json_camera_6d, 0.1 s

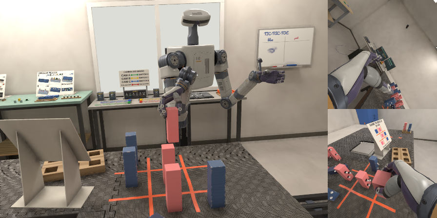R 35 20 1083, 12 91 -40, -99 7 -12, 42, tips 15 17 124, 21 74 126, 4 74 125, -12 75 122, -27 70 109. L 585 -195 1339, -48 8 -88, -88 -7 47, 96, tips 15 12 123, 21 -106 124, 4 -106 125, -13 -107 122, -28 -104 102. Base. Camera 534, -5 -97 -25
{"right": {"position": [0.035, 0.020, 1.083], "rotation": [0.084, -0.407, -0.909, -0.990, 0.072, -0.124], "gripper": 0.042, "thumb": [0.015, 0.017, 0.124], "index": [0.021, 0.074, 0.126], "middle": [0.004, 0.074, 0.125], "ring": [-0.012, 0.075, 0.122], "little": [-0.027, 0.070, 0.109]}, "left": {"position": [0.585, -0.195, 1.339], "rotation": [0.022, -0.994, -0.108, -0.880, -0.070, 0.471], "gripper": 0.096, "thumb": [0.015, 0.012, 0.123], "index": [0.021, -0.106, 0.124], "middle": [0.004, -0.106, 0.125], "ring": [-0.013, -0.107, 0.122], "little": [-0.028, -0.104, 0.102]}, "base": [0.000, 0.000, 0.000]}

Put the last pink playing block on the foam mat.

{"right": {"position": [0.083, 0.041, 1.107], "rotation": [0.073, -0.404, -0.912, -0.991, 0.077, -0.113], "gripper": 0.027, "thumb": [0.016, 0.045, 0.117], "index": [0.020, 0.058, 0.123], "middle": [0.004, 0.065, 0.123], "ring": [-0.013, 0.071, 0.121], "little": [-0.027, 0.070, 0.109]}, "left": {"position": [0.585, -0.195, 1.340], "rotation": [0.021, -0.994, -0.108, -0.879, -0.070, 0.471], "gripper": 0.096, "thumb": [0.015, 0.012, 0.123], "index": [0.021, -0.106, 0.124], "middle": [0.004, -0.106, 0.125], "ring": [-0.013, -0.107, 0.122], "little": [-0.028, -0.104, 0.102]}, "base": [0.000, 0.000, 0.000]}
